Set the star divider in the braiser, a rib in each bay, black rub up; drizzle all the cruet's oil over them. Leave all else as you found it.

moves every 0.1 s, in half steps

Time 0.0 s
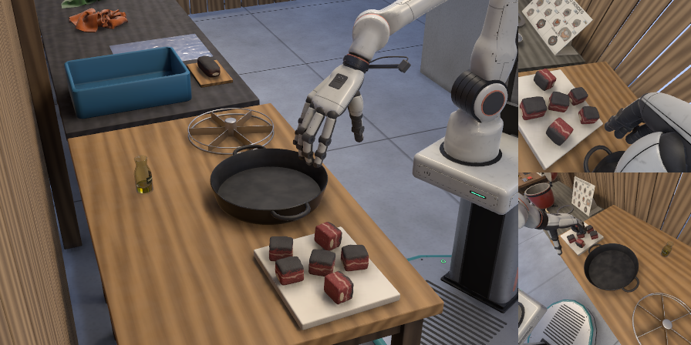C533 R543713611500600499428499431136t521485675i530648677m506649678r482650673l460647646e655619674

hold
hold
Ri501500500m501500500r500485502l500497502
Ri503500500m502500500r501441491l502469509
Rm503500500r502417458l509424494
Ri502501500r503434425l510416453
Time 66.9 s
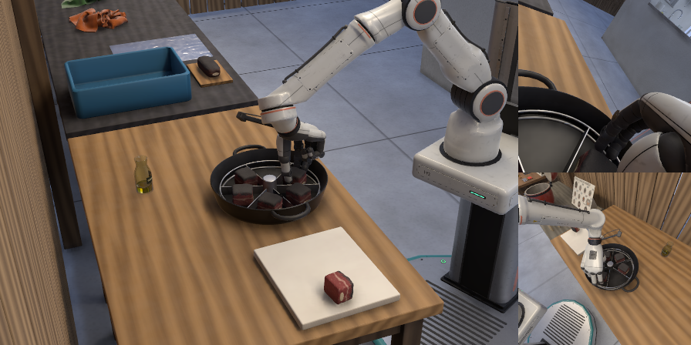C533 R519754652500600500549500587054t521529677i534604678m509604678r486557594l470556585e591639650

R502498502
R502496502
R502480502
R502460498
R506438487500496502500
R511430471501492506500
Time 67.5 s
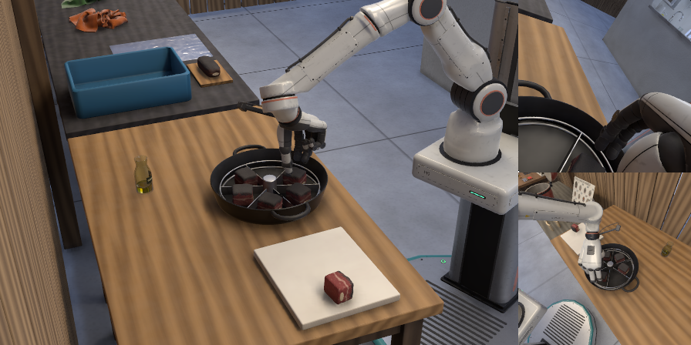C533 R519747651499600500548500588054t521529677i534604678m509604678r486557594l470556585e594636651

R519450441500484512500
R528478413499478516500
R532492398500474520500i500499500
R531494396500472520500
R531494396500472520500
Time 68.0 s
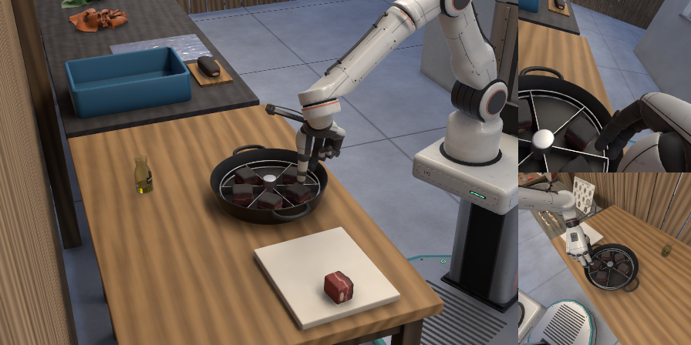C533 R525739626482598499526506596053t521529677i534603678m509604678r486557594l470556585e608630646

R531494396499472518500
R532494398497472519500
R532494400498472521500
R530494401498472521500
R530496399497472519500
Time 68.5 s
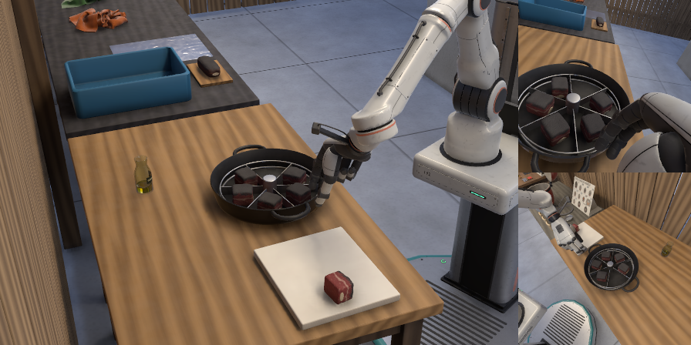C533 R532738597465593492498508600053t521529677i534603678m509604678r486557594l470556585e618628639

R530496399497472519500
R528496403497472519500
R528496403497470519500
R528496401498470521500
R528496399498472521500
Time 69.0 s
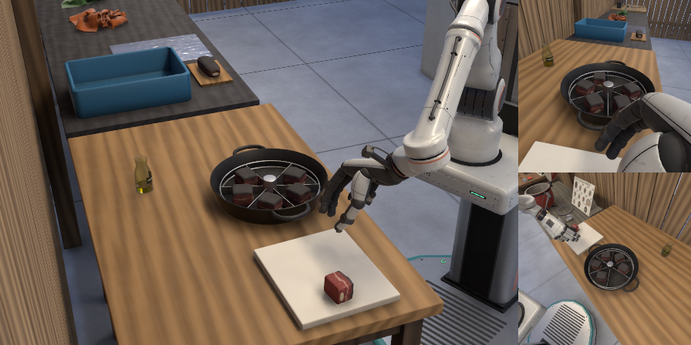C533 R540737569451585481471505596053t521529677i534603678m509604678r486557594l470556585e624630631

R528498399497472519500
R526498403497472519500
R525500406497472519500
R524510414496480513500
R519520429497490507500
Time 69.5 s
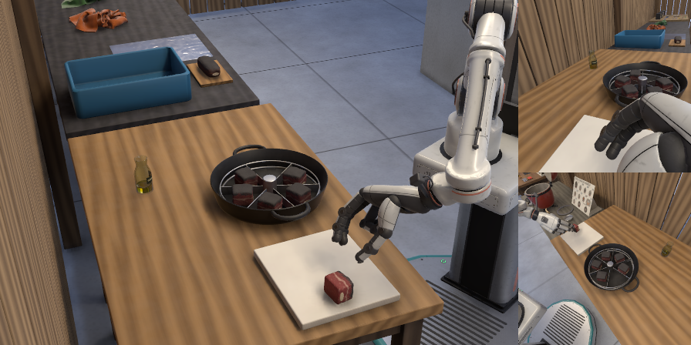C533 R546738542445577469451500587053t521529677i534603678m509604678r486557594l470556585e628636620

R512522447
R507518464
R503510483498498500500
hold
hold
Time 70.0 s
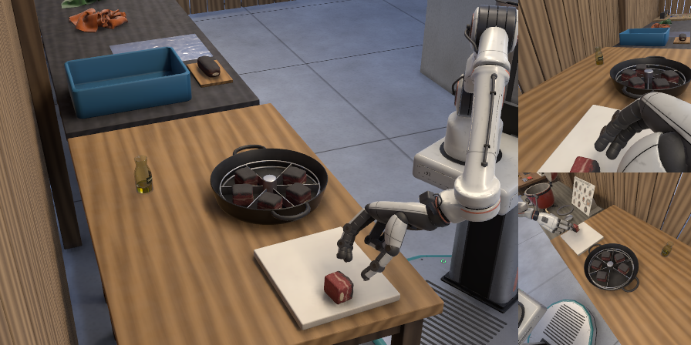C533 R548741535444577468450500587053t521529677i534603678m509604678r486557594l470556585e628641613

hold
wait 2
R499498504
R497498505
hold
hold
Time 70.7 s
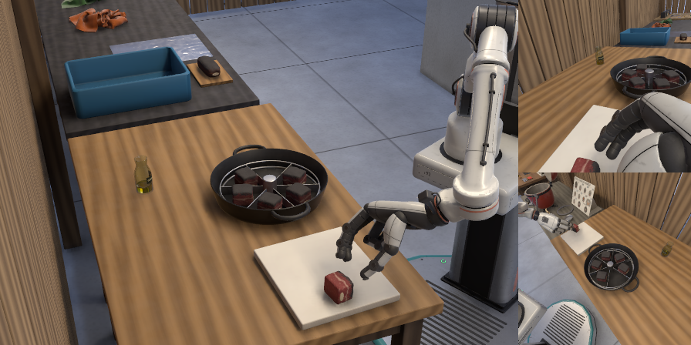C533 R547741535444577468450500586053t521529677i534603678m509604678r486557594l470556585e628641613

hold
R491510498t500496500i500505500m500505500
R484524493t500490500i500510500m500510500
R480532492
R480532494
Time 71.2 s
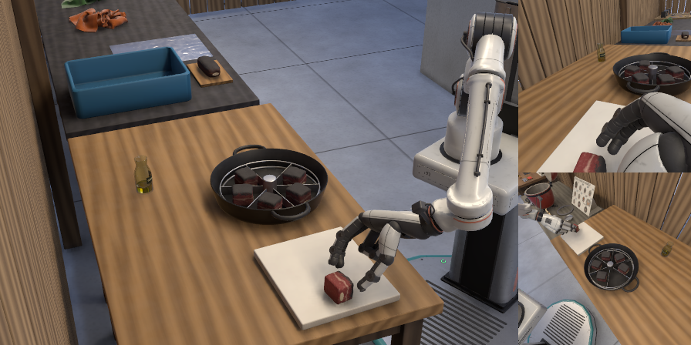C533 R545746534444577468450500587070t521521677i534612678m509612678r486557594l470556585e626644610

R483530495
R485526497
R492514500
hold
hold
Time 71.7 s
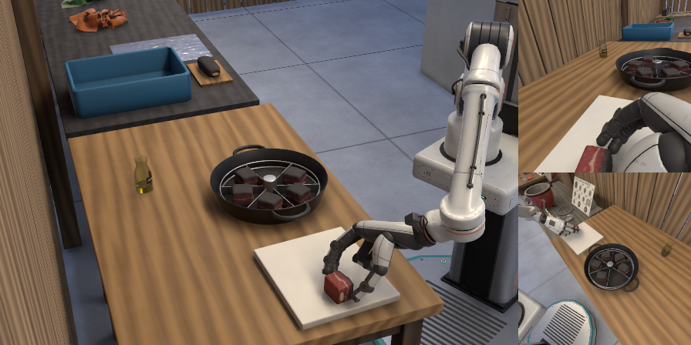C533 R542752532444577468450500587073t521519677i534613678m509614678r486557594l470556585e624648607

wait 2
Rt500509500i500494500m500494500
R500500502t500514500i500488500m500488500
Rt500513500i500487500m500487500
Rt500503499i500498499m500498499
Rt501507499i500497499m500497499r500501497l500500498
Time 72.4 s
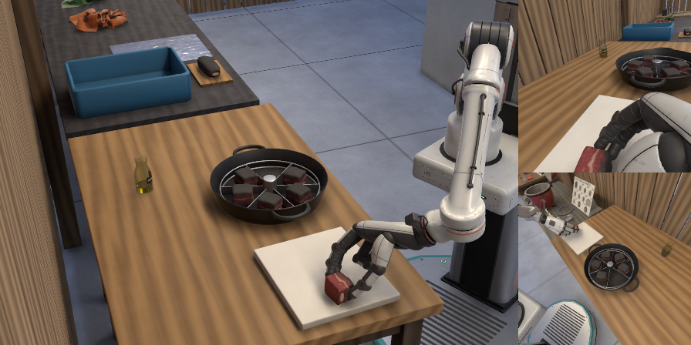C533 R542752532444577468450500586050t521531677i534602679m509602679r486557594l470556585e624648607

Rt501511498i499495499m500495498r500500496l501500496
Rr500500496l501501496
R500494502r499500496l501501496
R500478502r499500496l501501496
R501456504r500501496
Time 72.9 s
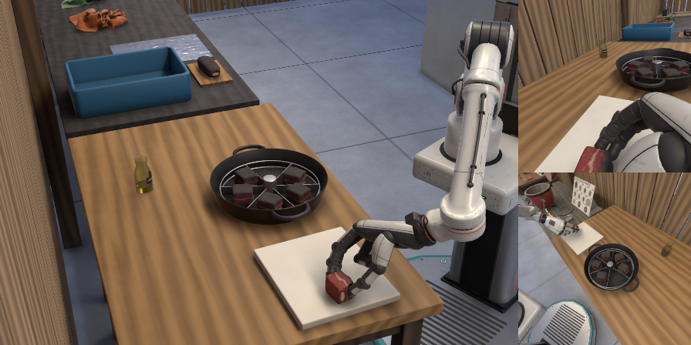C533 R542751532444577468450500586044t521535676i533601678m509601677r486557587l470557578e624647607

R498432509502500498500i500496499m500496499r500501496l500501497
R493422518503500495500r500501496l500501497
R483432548510498488500r500501496l500501497
R471456581517496481500l500501497
R461478597518496476500r499502498
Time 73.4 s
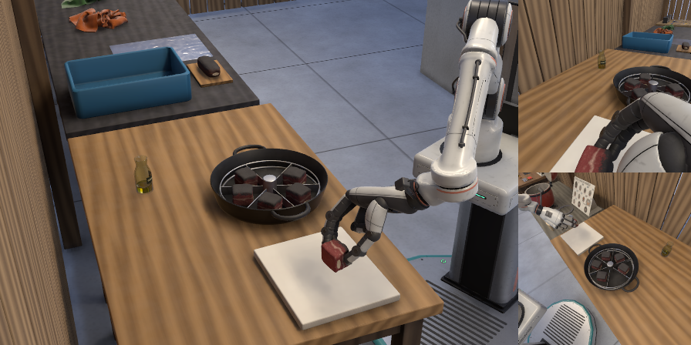C533 R539735542452583473448498585044t521535676i534600678m509600677r486558581l469558573e624637619

R460488601519496474500l500501499
R463494603521496474500r499502499
R462494601521496474500r500502499
R460494601522496475500
R461494603522496475500
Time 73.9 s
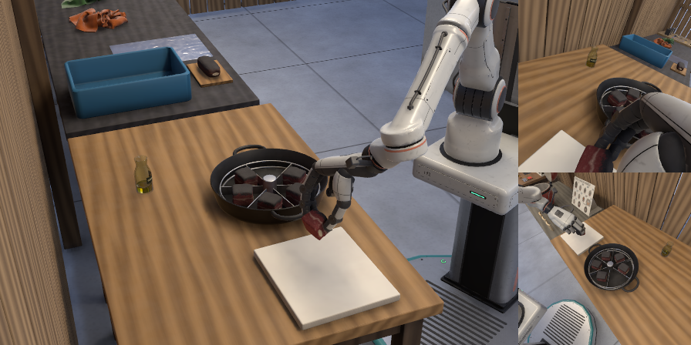C533 R529734570476596488443496582044t521535676i534600678m509600677r486561580l469560572e619631631

R463496603522496475500
R462496601521496474500
R460496601521496474500
R462496601522496475500
R462498601522496475500
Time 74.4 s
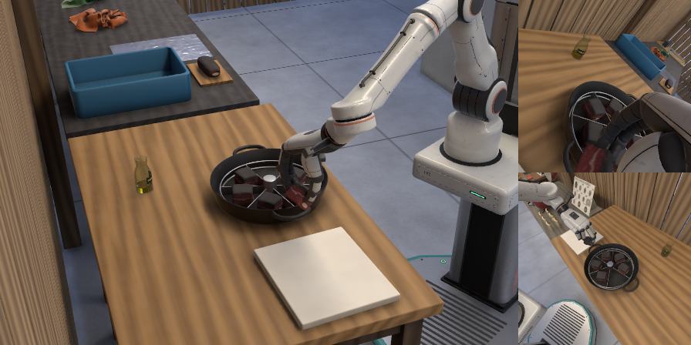C533 R520734599501600506438496578044t522535676i534600678m509600677r486561580l469560572e612631638

R462498599522496475500
R460500601522494475500
R462498601522494475500
R464500599522496475500t500507499
R461500597524494475500
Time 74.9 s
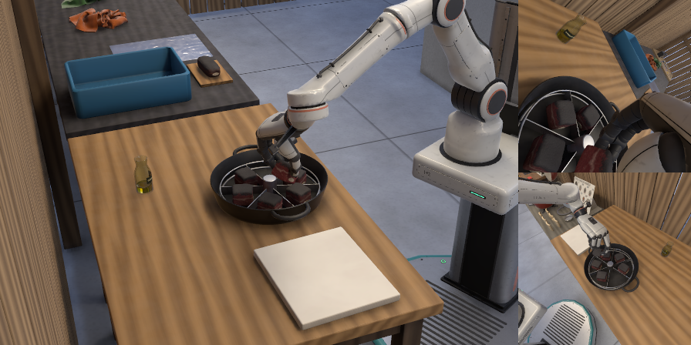C533 R511733626524594525433497575044t522535676i534600678m509600677r486561580l469560572e601635641

R462502601524494475500
R464500599522494475500i500496500
R464500599522494475500
R465506594522494477500
R472524579517496483500m499496499
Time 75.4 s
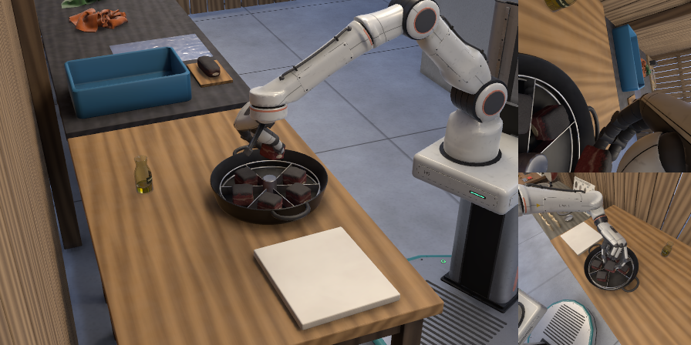C533 R501734654544579544429500571043t522535676i534600678m509600677r486561580l469560572e588643644

R482540554512496488500t500508499i499496499
R491544526509496494500
R499540506504498499500
R504522499
R504506499t500506499m500496500
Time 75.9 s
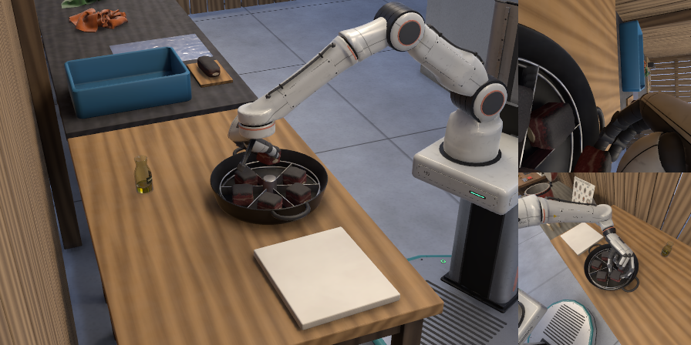C533 R499743662548573549428501570042t522536677i534599678m508600677r486561580l469560572e581650645

hold
Rt500505499
Rm500497499r500499501l501499501
Rt500504499i500497500m500498499r500499503l501499503
Rt500504499i500498500r500498504l501498504
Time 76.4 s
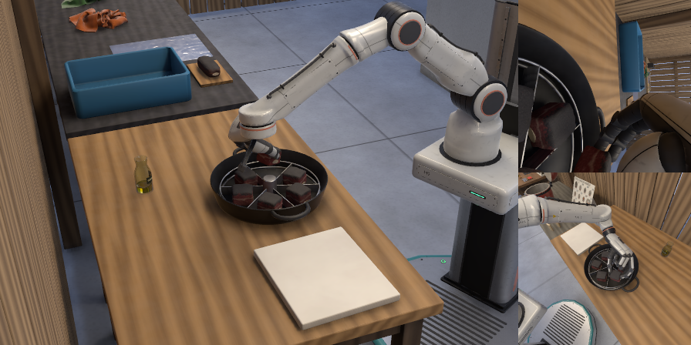C533 R499744662548573549428500570043t521535677i534599678m509599678r486560580l469559573e581649644

R504496497r500499504
Rl501499502
Rt500506499i500496499m500497499
Rt500507499
Rt500508499m500496499r500500498l500501499
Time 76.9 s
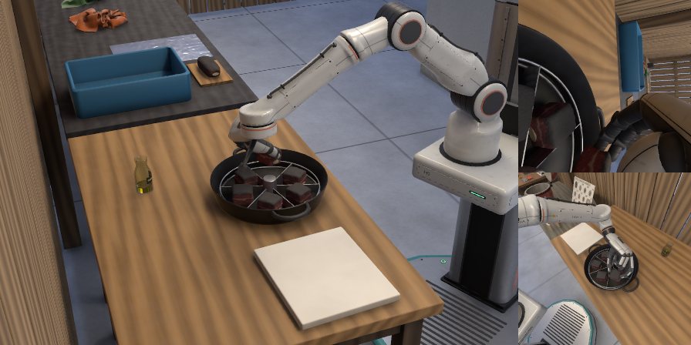C533 R499743662547573549428500570044t521534677i534599678m509600678r486559585l470557577e582649644

Rl500501498
Rr499501497
R502500500t500506499m500497500r499501499
R502510500t500505499i499498500m500498500
R502524500t500504499r500499502l501500501
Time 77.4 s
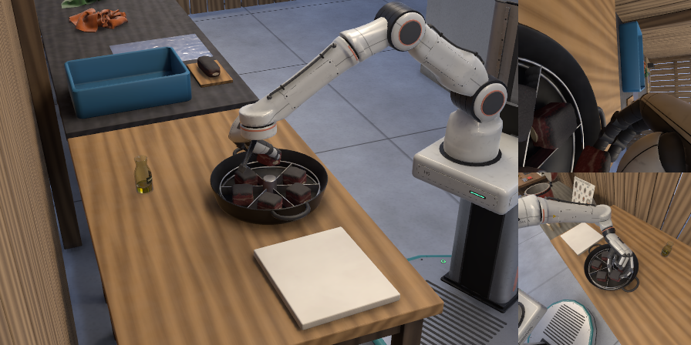C533 R499744661547573549428500570043t521535677i534599678m509599678r485560583l469558575e581650644

R502532500t500503499m500498499r500499503l501499502
R500534500r500499504l501499503
R500534500r500499503l501499503
R500528502t500507499i500496499m500497499
R502516502t500509499m500496499r500500498l500500499
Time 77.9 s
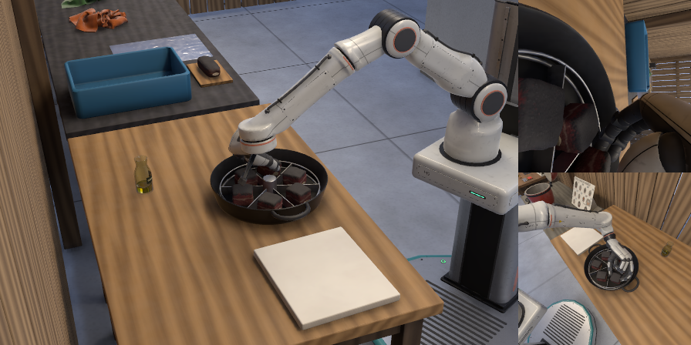C533 R498753661548573549428500570046t521533677i534600678m509600678r486558587l470557579e578654643

Rt501510499i499495499r500501496l500501497
Rl501501497
Rt500506499i499497500r500501497l501501497
R502498500t500505499m500497499l500501499
Rt500502499i500499499m500499499r500500501l500500501
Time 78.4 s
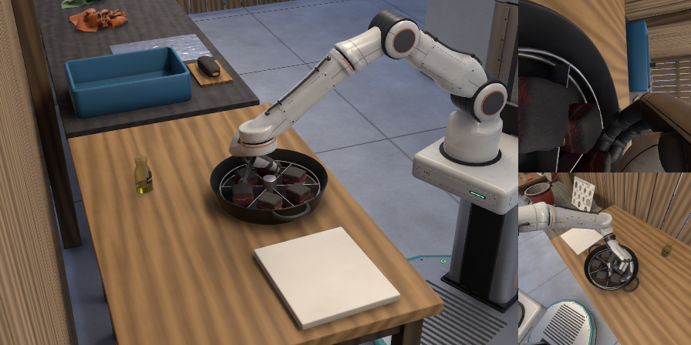C533 R498755661548573549428500570043t522535677i533599679m509599678r486559583l469558575e578654643

Rt500496500i500503500m500504500r500500505l500500504
Rt500493500i500507500m500507500r500499505l500499505
Rt500494500i500506500m500506500l500500505
Rt499495499i500505499m500504499r500500503l500500502
Ri500502500m500501500r500500503l501500502
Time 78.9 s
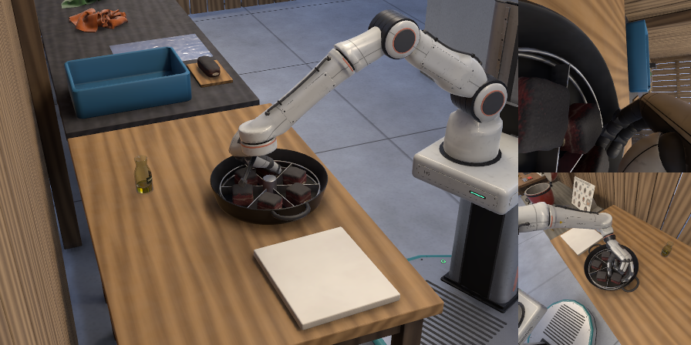C533 R498755661547573549428500570059t521527677i534607678m509607678r486558589l469557581e578654643

Rt500497500i500500501r500500503
R502496502i500499500r500500503l501499502
R502482500r500499502
R502462500r500499502l500499501
R498438500496500503500t500501500l500499501
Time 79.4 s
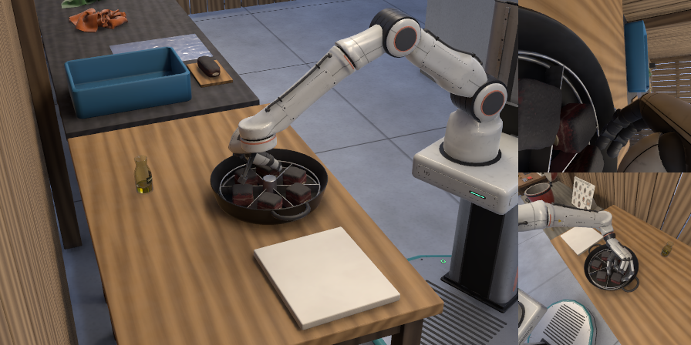C533 R498751661547573549428500569062t521524676i534607678m509607678r486558593l469556584e579652643

R492426501493500505500
R474440505484496511500
R457470510476494515500
R450486514471494518500
R447492512469494520500
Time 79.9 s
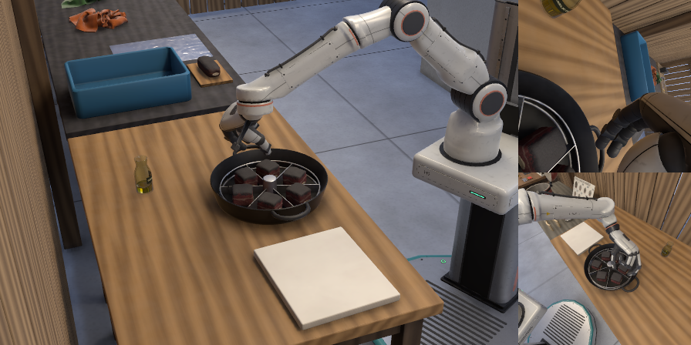C533 R491740662539583540426503567061t521525676i534607678m509607678r486557593l469555584e584645650

R450492514467494520500
R448494514468494522500
R448494514468496522500
R449496512470494522500
R450496514470494522500
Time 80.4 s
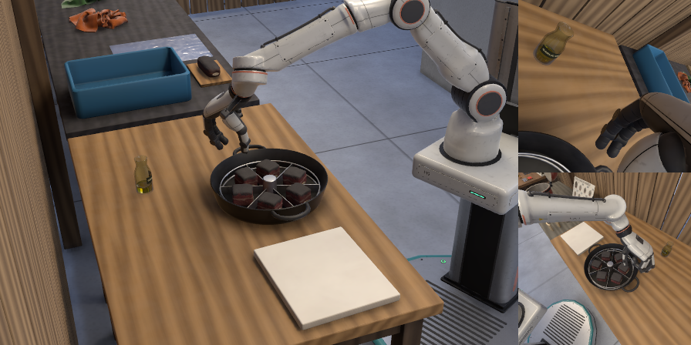C533 R474739664520597513421508560061t521525676i534607678m509607678r486557593l469555584e587641658

R452498513468494522500
R450498514468494522500
R450498514468496522500
R450498514467496520500
R450498514467494520500
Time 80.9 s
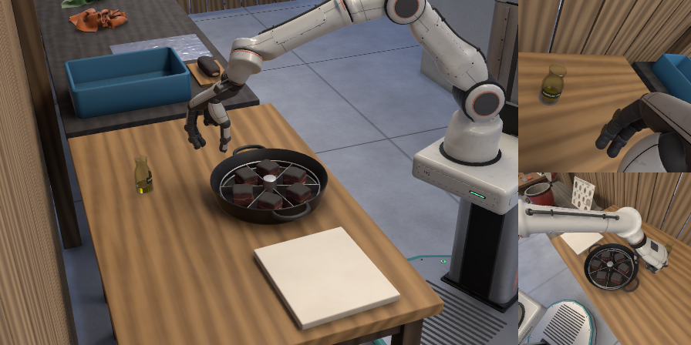C533 R459738666503599485416510553061t521525676i534607678m509607678r486557593l469555584e586640667

R448498516468494522500
R448500516468496522500
R450500514470496522500
R454502513471496520500
R454500513471496520500
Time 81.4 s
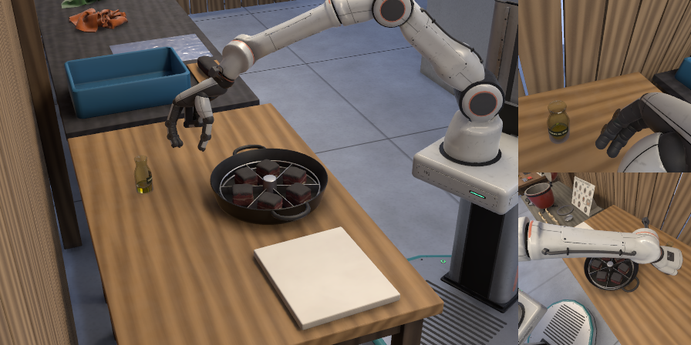C533 R445738667489591461411509546061t521525676i534607678m509607678r486557593l469555584e580646675

R456502513471496520500
R454502513471496520500
R449504512469496520500
R447504512468496522500
R445504512466496523500
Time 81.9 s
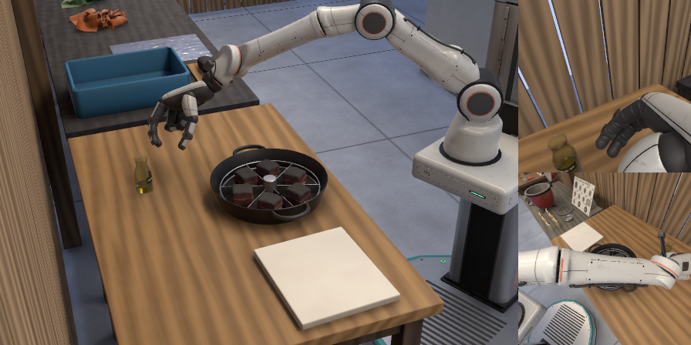C533 R429738670477573436408504538061t521525676i534607678m509607678r486557593l469555584e572658683

R450510505469498520500
R458528496476498515500
R470542483484500511500
R484542481
R495530483
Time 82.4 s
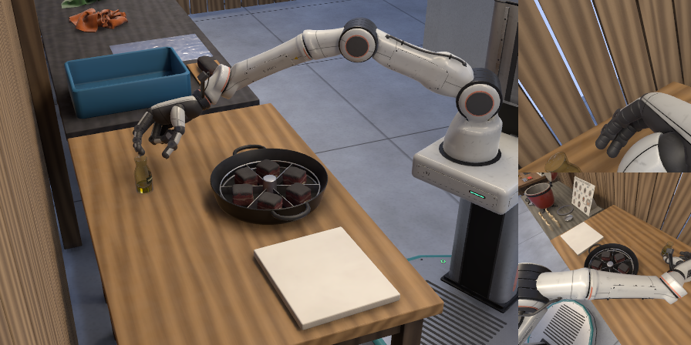C533 R419744667471558424406500535061t521525676i534607678m509607678r486557593l469555584e563674687

R498512490
hold
hold
hold
R502510487t500495500i500505500m500505500
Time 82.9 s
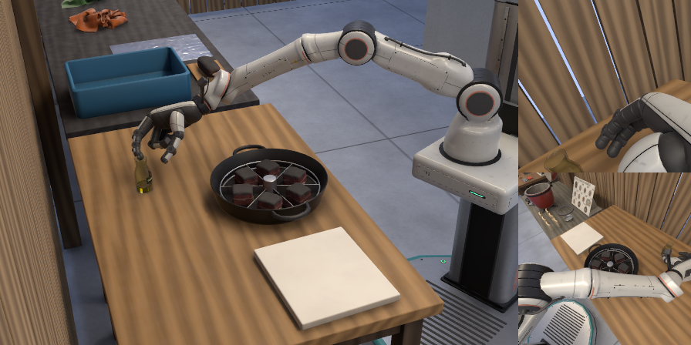C533 R418746666470557424407500536061t521525676i534607678m509607678r486557593l469555584e563675686

R501520475i500506500m500506500
R498526466
R493522465t500498500
R493518461
R491510461
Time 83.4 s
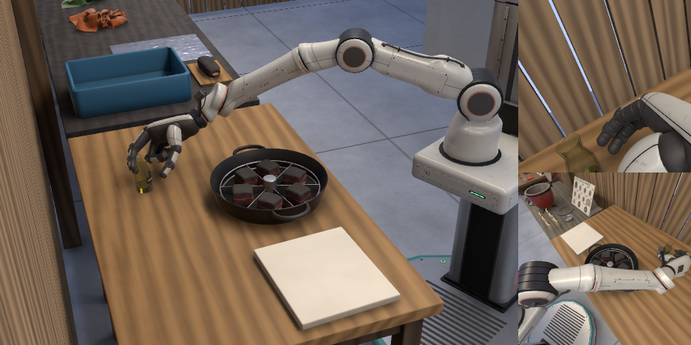C533 R416753656471558424407500536072t521520676i534613678m509613678r486557593l469555584e561679682

R489504465
R490504469
R497502482
R501496496
hold
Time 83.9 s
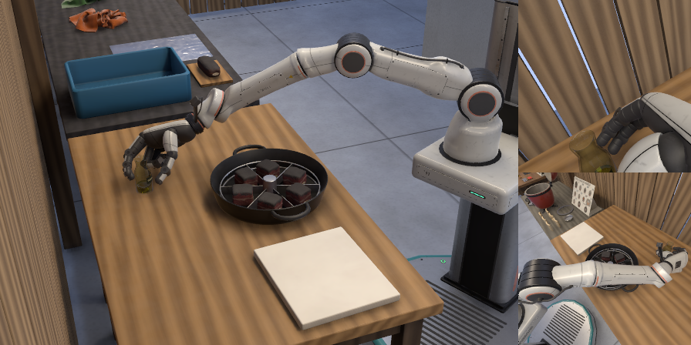C533 R414754651470557424407500536072t521520676i534613678m509613678r486557593l469555584e560682680

hold
Rt500503500i500497500m500497500
Rt500509500i500492500m500491500
Rt500512500i500488500m500488500
Rt500511500i500488500m500487500
Rt500510500i500489500m500489500
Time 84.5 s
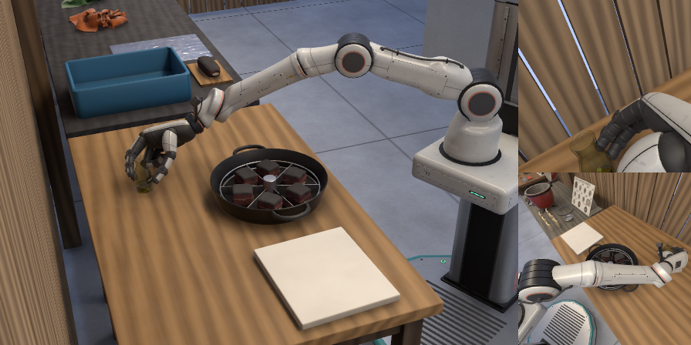C533 R414754651470557424407500536048t521532677i534601678m509600678r486557593l469555584e560682680

Rt500508500i500495500m500499500
Rt500501500i500500499m500499499l501500500
Rt501506498i499498499m500496498r500500497l501500498
Rt501511497i499494499m500492498r500500496l501501496
Rt501513497i499493499m500492498r500500496
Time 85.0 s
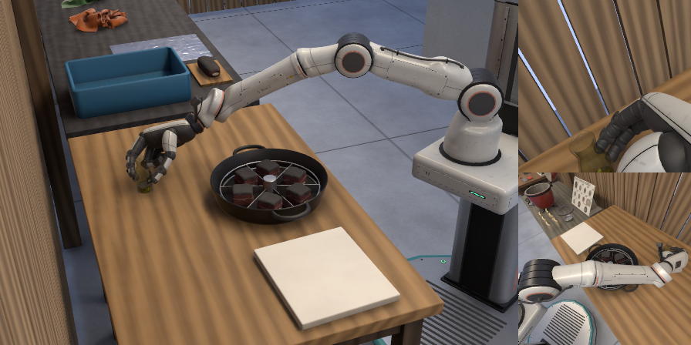C533 R414754651470557424407500536043t522534676i533598678m509597678r486557591l470556582e560682680

Rt501514497i499492499m499491498r500500496l501501496
R502496500t501515497r500500496l501501497
R502492500r500501496l501501497
R502476500r500501496l500501497
R504456499
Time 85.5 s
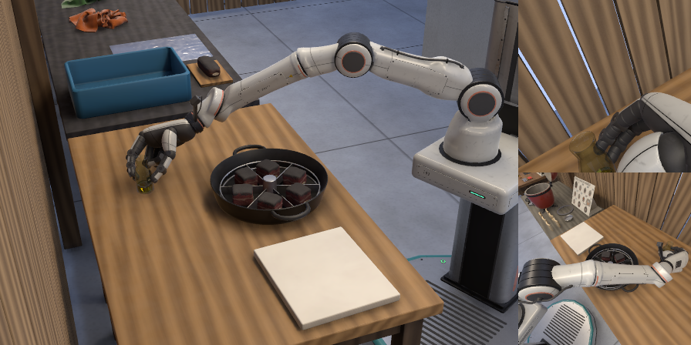C533 R414753651470557424407500536042t522534676i533597678m508596678r486558585l470558577e560681680

R506434499m500492497r499501496l500501497
R512422500504498499500
R533422504514496497500r499501497l500501497
R557436510526492495500
R573460510531490494500t500515497r500502499
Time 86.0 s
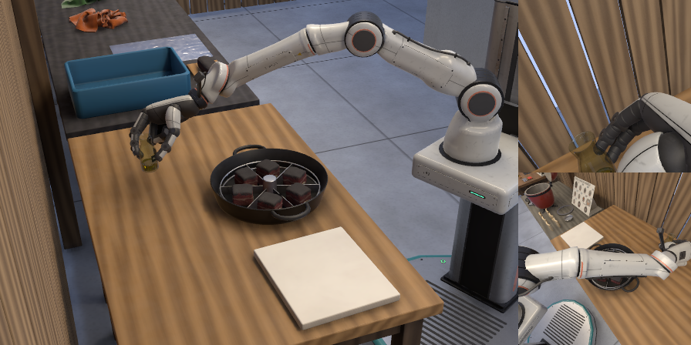C533 R419736652472563427406499535042t522534676i533597678m509596678r486559580l469559573e567664678

R578482512533488492500
R580492511533488492500
R578492512535488491500
R580492511535488491500
R580494511535486491500
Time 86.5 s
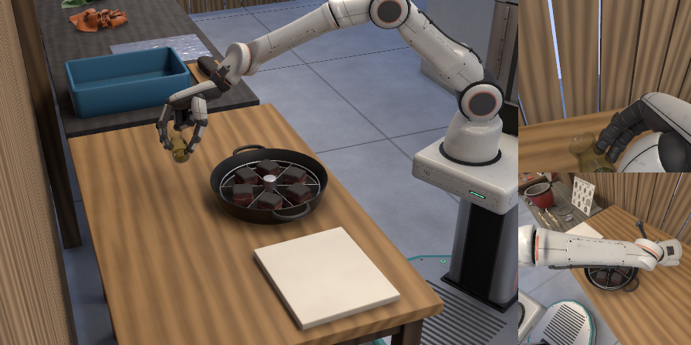C533 R442733657483585451403495525042t521534676i533597678m509596678r486560580l469559572e581645675

R580494511535486491500
R580492511535488491500
R580492511535488491500
R580494511535488491500
R580496511535488491500
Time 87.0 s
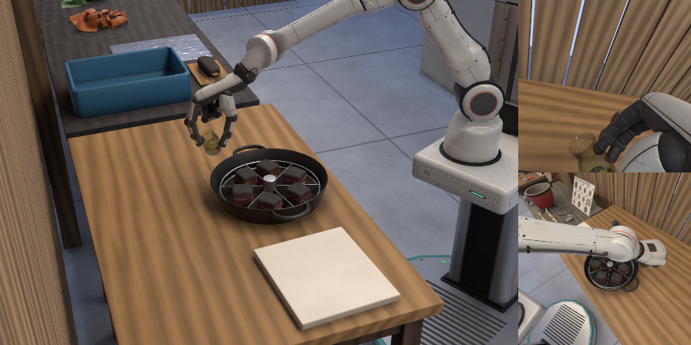C533 R461733661491597475401494515042t521534676i533597678m509596678r486560580l469559572e596633672

R579496509537488491500
R577496510537488489500
R573500509535490489500
R560506505535492491500
R545514500537494493500
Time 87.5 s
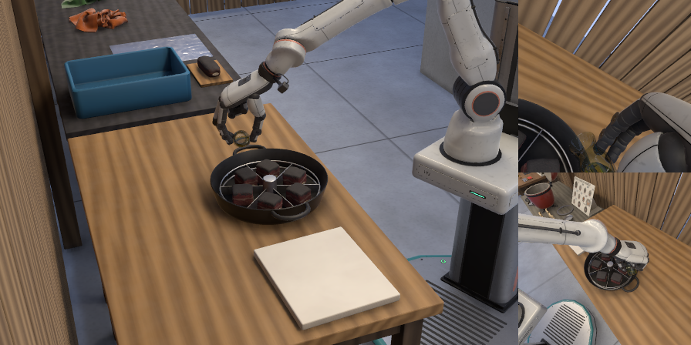C533 R483733665499599510400498504042t521534676i533597678m509596678r486560580l469559572e610625668

R524522496538496495500
R509528494538498497500
R503530493534498498500
R501526494528498499500
R501520494522500500500
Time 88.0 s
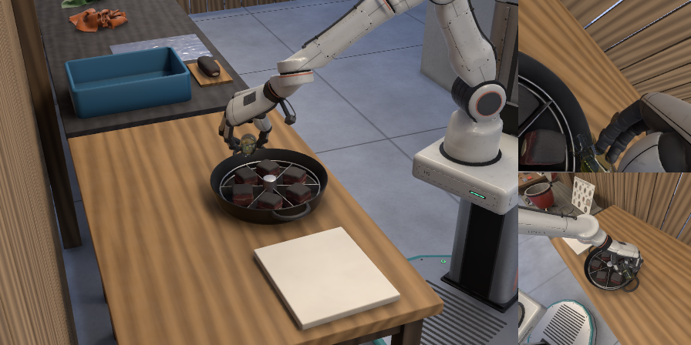C533 R486739666501593538400500502042t521534676i533597678m509596678r486560580l469559572e606627662

R501514496516500499500
hold
hold
R502496500502500502500
hold
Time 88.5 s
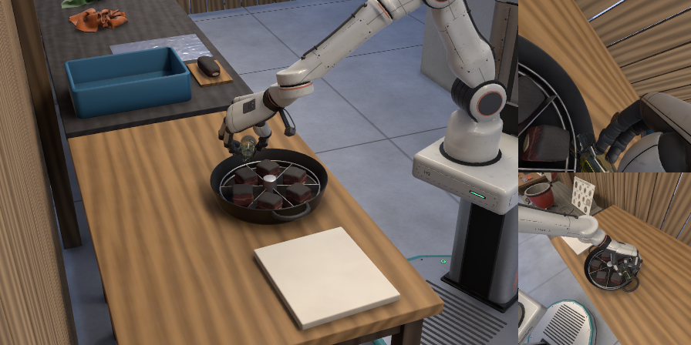C533 R486742666501588547400500502042t521534676i533597678m509596678r486560580l469559572e604629660

R502498500500500500500
hold
hold
hold
hold
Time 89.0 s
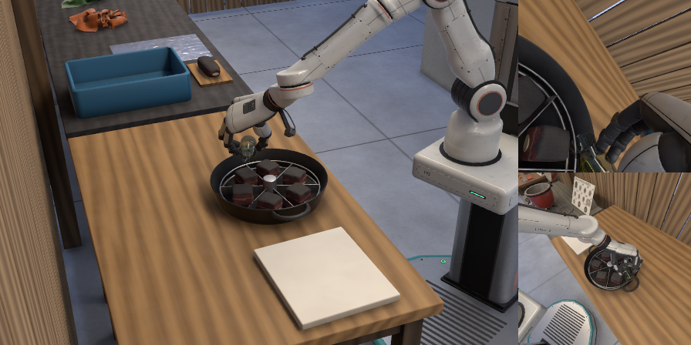C533 R486742665501588547400500502042t521534676i533597678m509596678r486560580l469559572e604629660

hold
hold
hold
R502498502502500500500
R507498507510500500500
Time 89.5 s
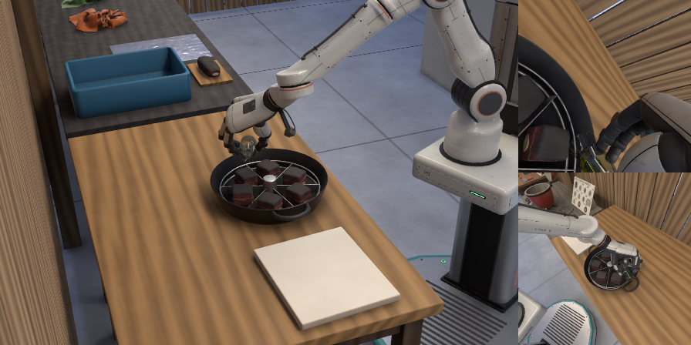C533 R486742666501588547400500502042t521534676i533597678m509596678r486560580l469559572e604629660

R515500513516500501500
R526498521518500501500
R536498530516500499500
R542496531510498500500
R548498528
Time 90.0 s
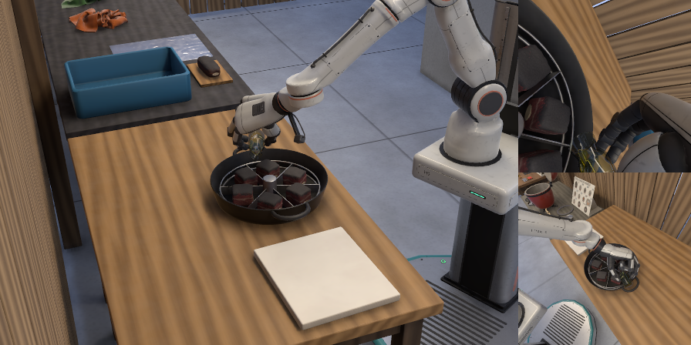C533 R493741672501581559400500501042t521534676i533597678m509596678r486560580l469559572e607627660

R544498518
R536498509502502498500
R529498503
R524498499502500500500
R532498496502500500500
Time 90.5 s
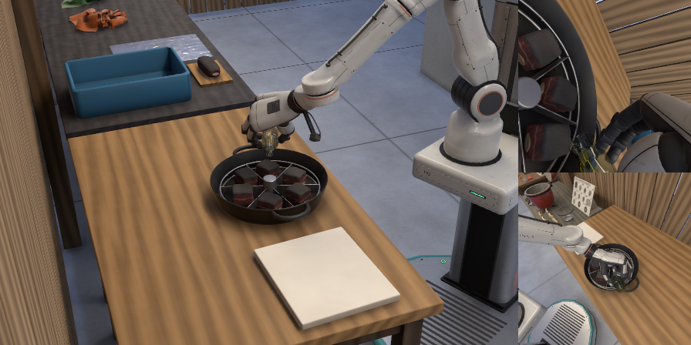C533 R501741675501580560400500501042t521534676i533597678m509596678r486560580l469559572e614624661

R541498490
R549498480
R554498473502502500500
R549498466
R538498466502500498500
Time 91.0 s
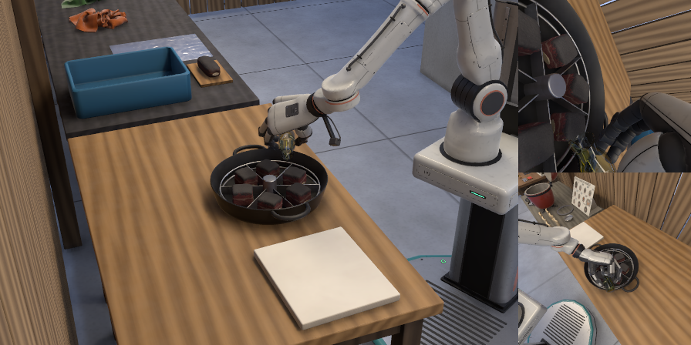C533 R513741670500579561400499502042t521534676i533597678m509596678r486560580l469559572e622622661

R527498470502500498500
R520498476
R515500473502500498500
R516500464
R517498450
